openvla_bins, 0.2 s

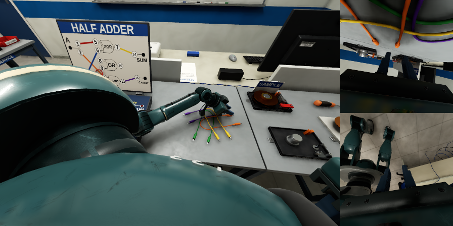R 253 179 196, -8 85 52, 98 17 -14, 30. L 318 -14 651, 82 34 46, -5 -76 64, 30. Base. Head 45 50. Camera 535, 0 -64 -77

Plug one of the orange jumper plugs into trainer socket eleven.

128 128 128 128 128 128 69 128 135 134 128 123 126 69 128 128 128 128 128
